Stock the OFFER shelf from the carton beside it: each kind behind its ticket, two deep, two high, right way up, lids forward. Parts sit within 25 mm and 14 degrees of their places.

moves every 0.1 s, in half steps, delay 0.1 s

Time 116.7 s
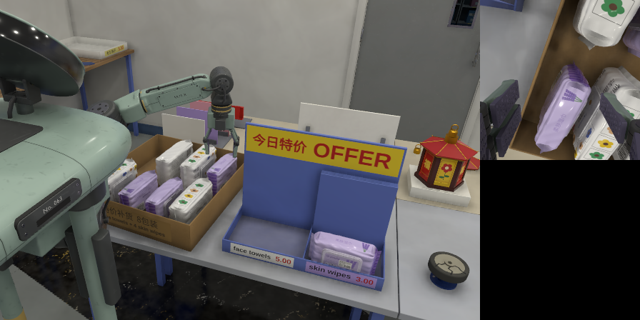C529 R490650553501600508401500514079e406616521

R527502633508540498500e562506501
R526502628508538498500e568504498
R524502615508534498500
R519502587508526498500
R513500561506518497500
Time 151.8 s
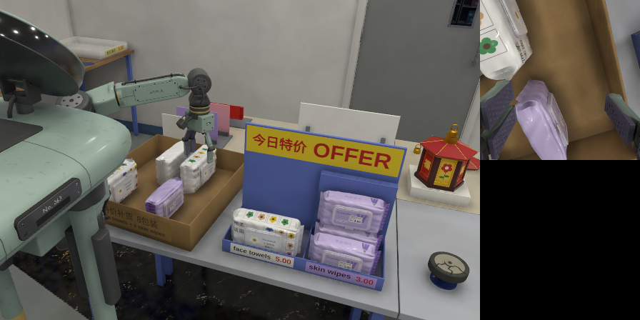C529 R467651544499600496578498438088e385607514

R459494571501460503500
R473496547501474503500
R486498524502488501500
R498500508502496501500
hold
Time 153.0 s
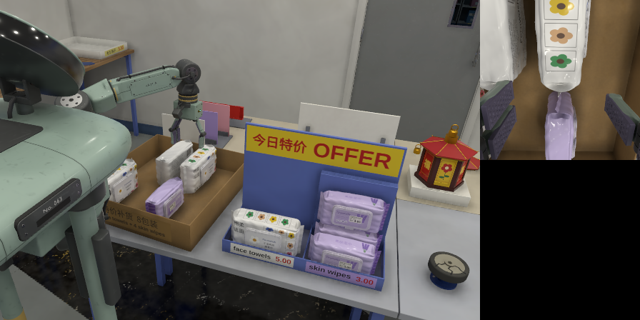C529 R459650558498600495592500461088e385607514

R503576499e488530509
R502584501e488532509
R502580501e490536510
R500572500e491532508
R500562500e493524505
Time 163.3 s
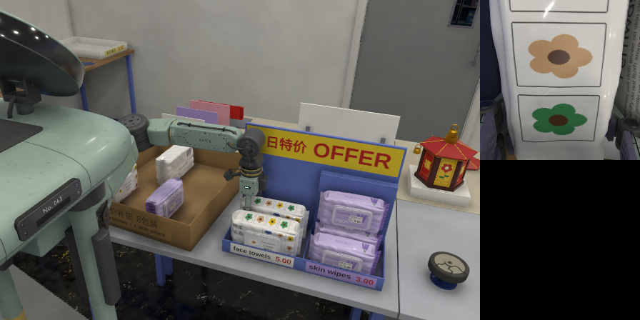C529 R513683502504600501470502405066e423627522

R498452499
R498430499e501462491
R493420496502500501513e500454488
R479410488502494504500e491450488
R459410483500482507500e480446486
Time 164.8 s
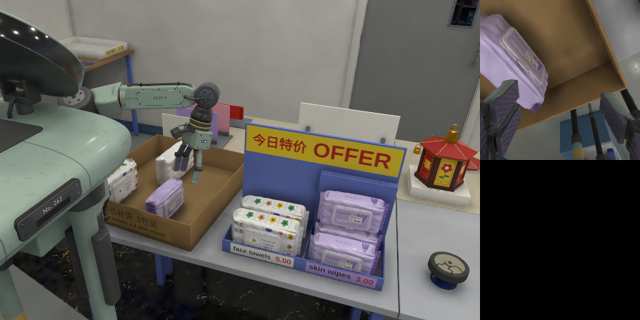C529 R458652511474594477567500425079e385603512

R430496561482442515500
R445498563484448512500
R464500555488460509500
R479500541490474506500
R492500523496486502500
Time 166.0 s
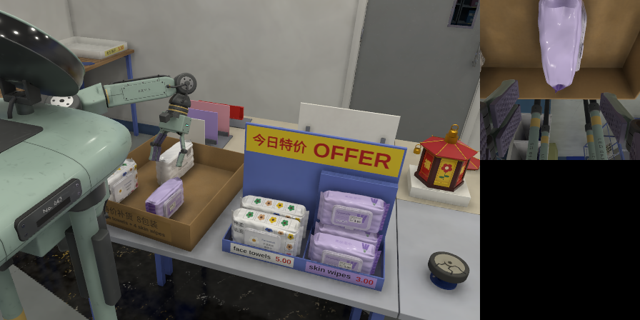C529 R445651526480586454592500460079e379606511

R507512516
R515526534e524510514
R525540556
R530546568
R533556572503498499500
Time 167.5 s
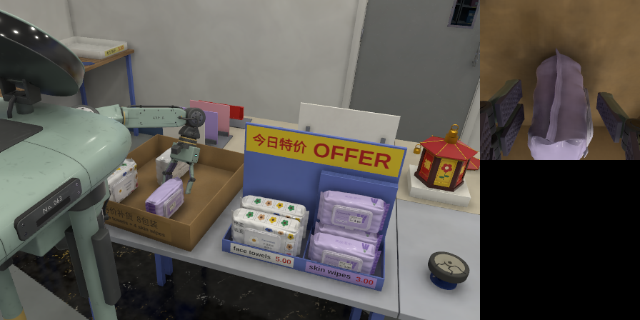C529 R450685537480587454592500461066e386620519

R498506496500500500460
R501500498500500500464
hold
hold
hold
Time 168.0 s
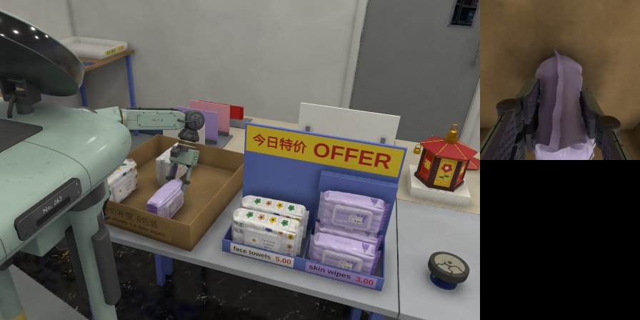C529 R450686536480587454592501461035e385620519

hold
hold
hold
R500476500
R502450501501502498500
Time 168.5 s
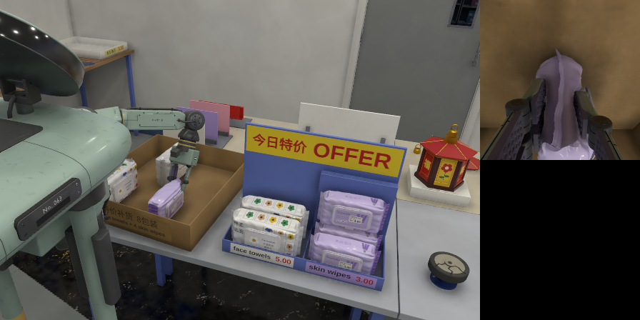C529 R450683536480587454592500460028e385620518

R517430503508516493504e510458490
R537426503518534489500
R554440499524550486500
R559456497525560480500
R556468495523564476500e506482494
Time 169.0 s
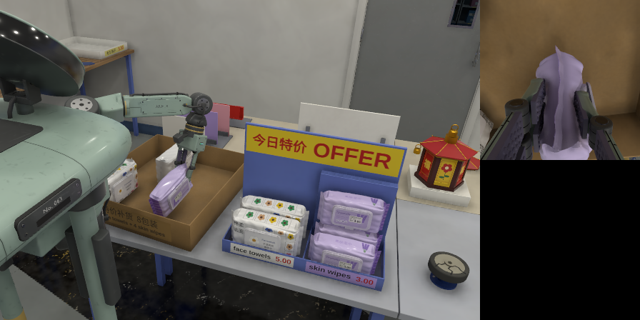C529 R460669536479595476574500433028e389611516

R552470493522564474500e493484492
R547472490520564470500e479496492
R541474489516564468500e468510495
R534474489511564465500e460524498
R528474491507564465500e456538500
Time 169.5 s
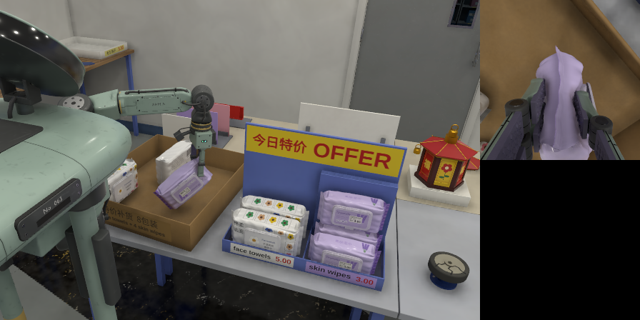C529 R472662534500600500524500403028e384611515

R522474494502564464500e457552503
R518478497499564465500e465558505
R515478502495564465500e474566508
R511480504490564464500e484576512
R507484511486562464500e499576513
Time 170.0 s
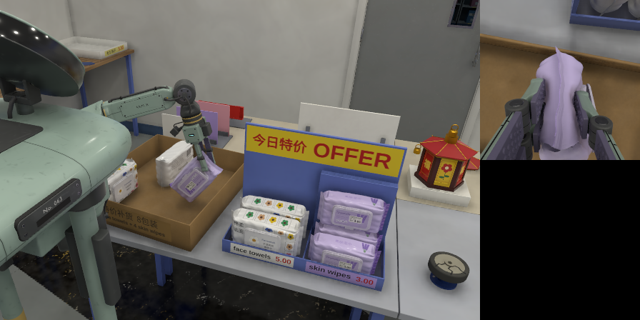C529 R476656534531595489467500406028e375627517

R504486516481560464500e514578515
R503490523475558463500e528576519
R503496527471556462500e550568522
R504500533468554468500e569548521
R505506535466552471500e590534524
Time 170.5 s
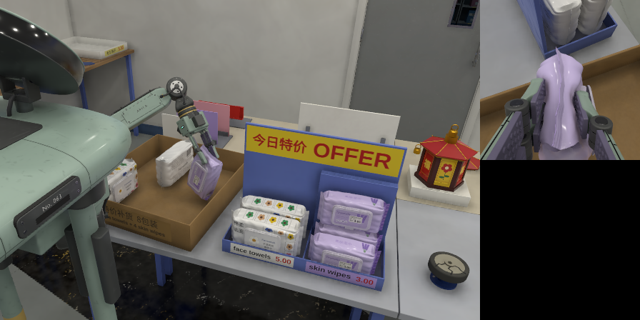C529 R477655541543570443421500439028e385646521

R507506532471542479500e589514519
R508512523478530485500e571498513
R505518515488518493500e539490504
R501524505e514496504
R499516502500502500500e499506497
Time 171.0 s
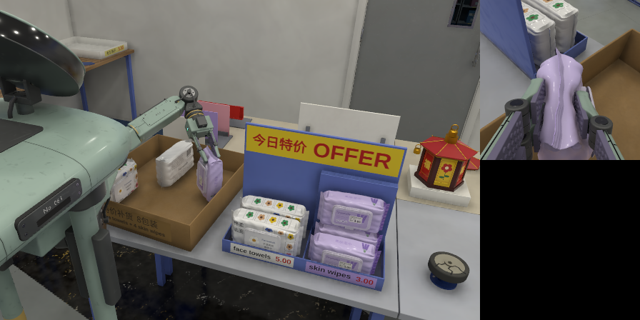C529 R479659545536557427410500456028e400647524

R500506500e500502500
hold
hold
hold
R500500500500500500540
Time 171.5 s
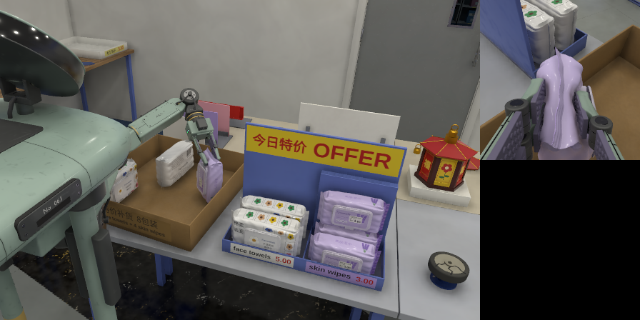C529 R479660545536557427410500456028e400647524

R500502500500500500540
R500502500500500500540
R500500500500500500533
hold
hold
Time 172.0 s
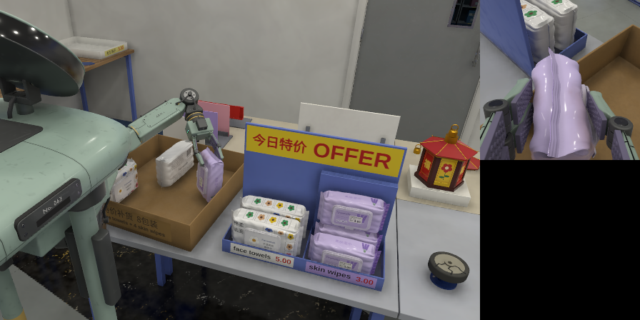C529 R479660545536557426410500456062e400647524

hold
hold
R498500499502500501500
R497498501512500507500
R495496501527502513500
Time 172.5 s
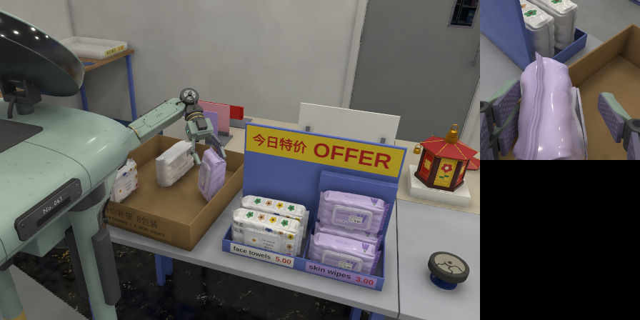C529 R478660546535560428410500456075e399647524

R492492502544506520500e479420497
R489492503555508525500e469392489
R489492503562508529500e472386481
R489498503563506527500e477410480
R491500504566508526500
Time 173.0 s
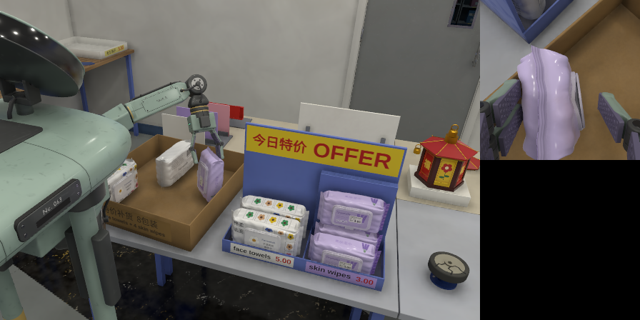C529 R476658546515592465408500462075e393623521

R494502503566508526500
R496502502566508526500
R498500499567508525500
R499500497568510523500e502458485
R499500497566508522500e510478494
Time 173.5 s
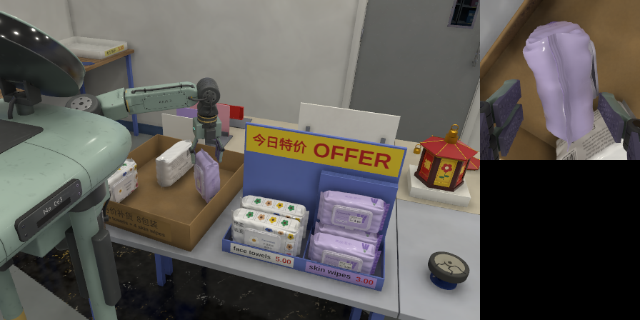C529 R475659546492597525405500469075e391608516

R501502498565508519500
R503502499567508520500e525478496
R501502498568508518500
R501504498566508517500e546480496
R501504498563508515500e549504507
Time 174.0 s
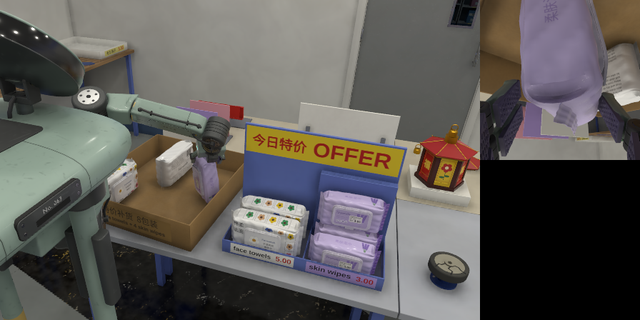C529 R475660546481562576403500476075e399603515

R501502498557508514460
R501504498543506509460
R501502498529504505460
R501502498514500504460
R500500500505500503490
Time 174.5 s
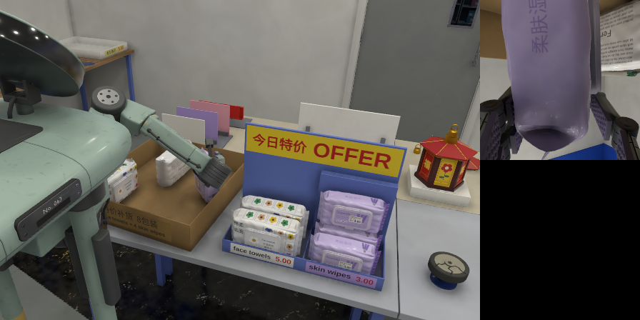C529 R475660545482531593402500480050e409604516

R499500502500500500490
R499500502498500499490
R499502502498500499490
R500502500500500500490
R500500500500500500490
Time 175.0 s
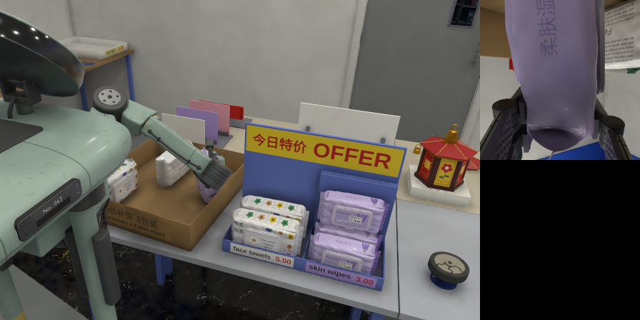C529 R475660545482531593402501481041e409604516

R500500500499500502490
R499500502499500502490
R500500500500500500490
R500500500500500500490
R500500500500500500490
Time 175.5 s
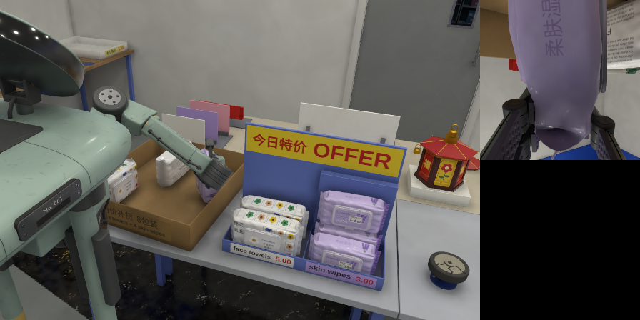C529 R475660545482531593402500481029e409604516

hold
hold
hold
hold
R500500500502500501504
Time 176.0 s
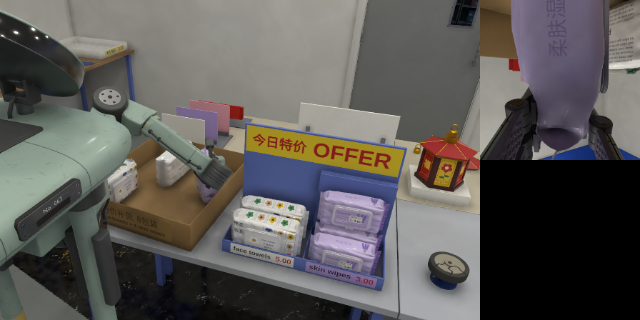C529 R475660545482531593402500480028e409604516

hold
hold
hold
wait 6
R497476501
R499452502496500500500
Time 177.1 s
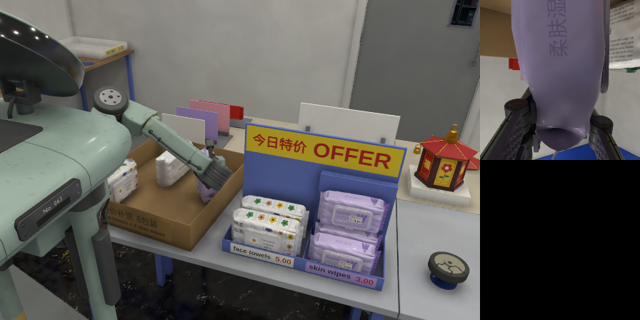C529 R475659546481531593402500480029e409603515

R498434503480500495500
R500430504462498490500
R499446509447498483500
R498464511438500480500
R498476511432502477500
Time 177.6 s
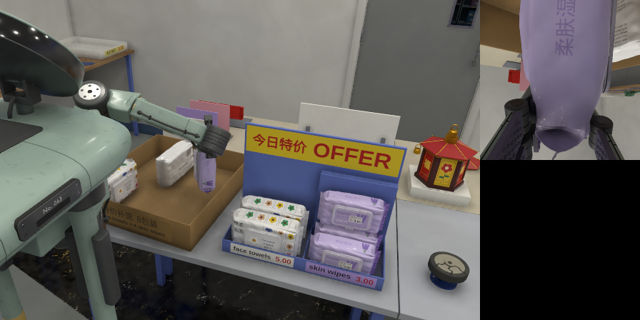C529 R475645547485564575402503479029e394601513

R498480511430502478500
R499488506431502479500
R498494503431500479500e490546517
R494500487432500477500e492540514
R487502467434496478500e477526503
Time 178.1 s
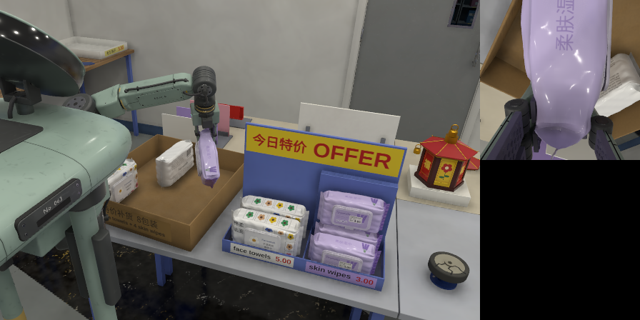C529 R474642549501596528403508477029e389613517

R475504430448486482500e458514492
R474502400464476486500e445512487
R505502387475470491500e468502491
R546502392481466493500e507490500
R577502406484466495500e542484508
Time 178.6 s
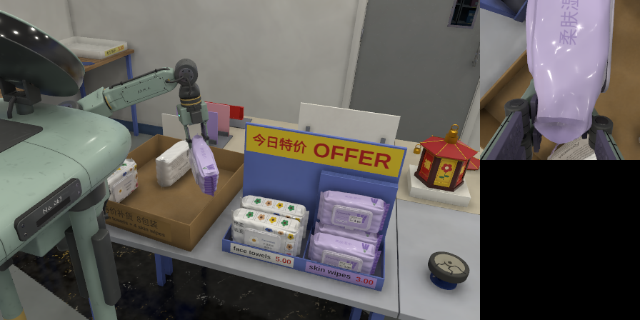C529 R472643527514599495410511457028e381614515

R589504417487468495500e560496516
R598502422488470493500e569496517
R599502428489472491500e570488510
R602500427490470490500
R602500427492470491500
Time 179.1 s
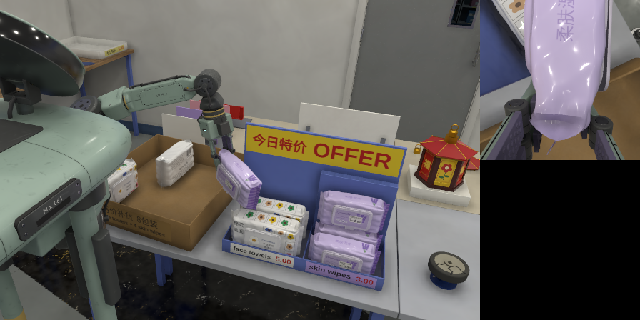C529 R496644506521597490426509433029e399610518

R602500427492472491500e586506508
R602502427493472489500e592522509
R604504424491472488500e591510499
R605502422493470489500e589496489
R605500422494470487500e596508486
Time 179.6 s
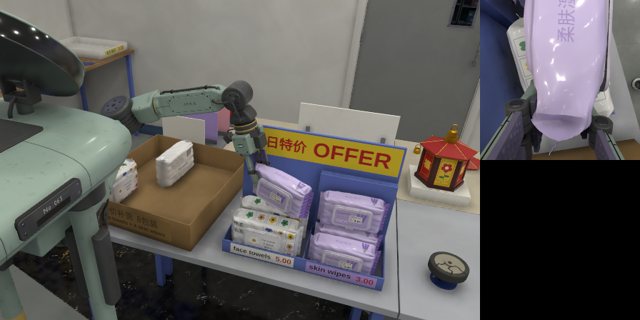C529 R526645485531594490449508414028e423611518

R606500425495472485500
R608502424495472485500
R605502429496472486500e598508466
R599506440496474486500e592514465
R586514459497478489500
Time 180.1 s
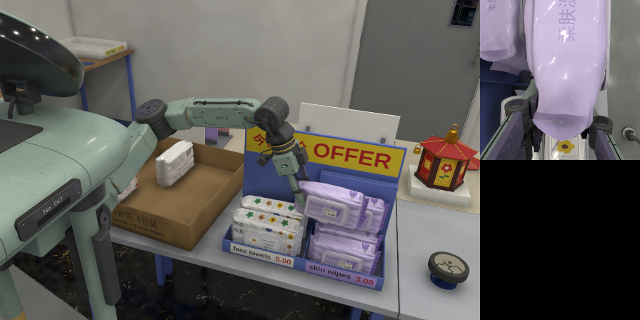C529 R550646467541591494471507405028e449613510

R558528492498486492500
R532544521
R512550528
R504546516
R501538503
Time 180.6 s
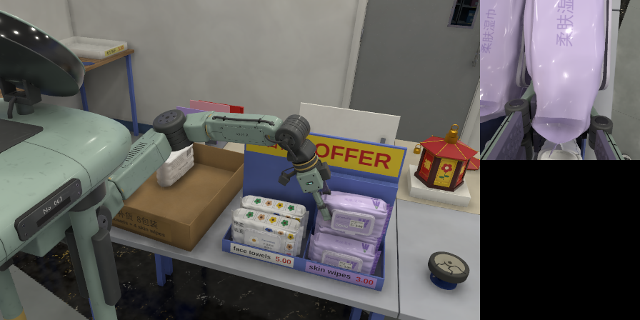C529 R561656467545589497479507402029e454619509

R498530499501500498500e494508506
R499516502
R499504502501500498528
hold
R500498500
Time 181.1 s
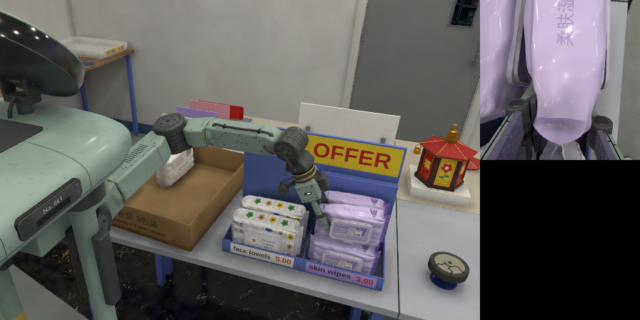C529 R561661467545589497479508403042e454620510

hold
hold
hold
hold
hold
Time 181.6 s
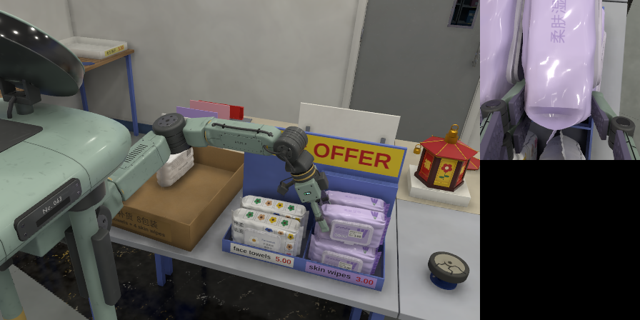C529 R561661467545589497479508403056e454620510

R501486498500500500507
R501472498
R502462497
R501464498
R501464498
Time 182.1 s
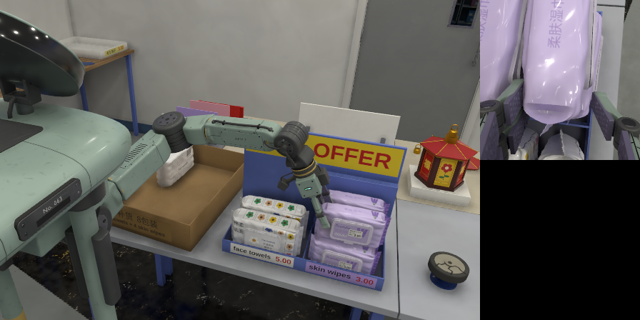C529 R561655467545589497479508402063e454618509

R498464499
R498464499e500478493
R498466499e501478491
R498464496500500507500e509476484
R491464495503498515500e521476475
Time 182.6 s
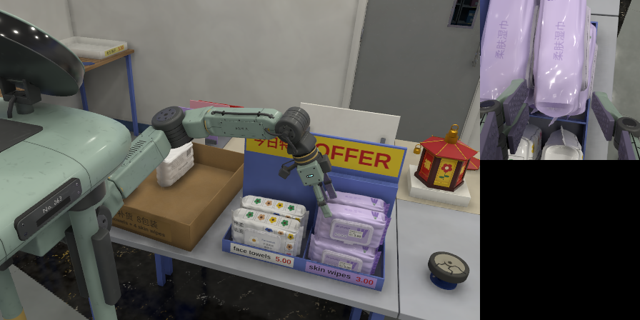C529 R561646467545589497479508402064e455613506

R483464490506498529500e544480460
R476470486508498539500e558480448
R477474487509498537500e553476445
R483480490506498529500
R489488496504498516500
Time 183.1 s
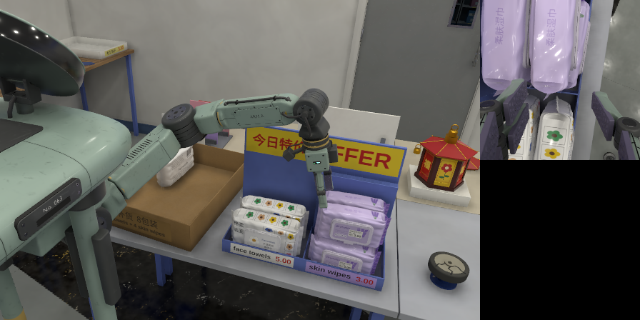C529 R556638464520598503479507403064e466607495

hold
R500500500
hold
hold
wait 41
R477502508500494500523
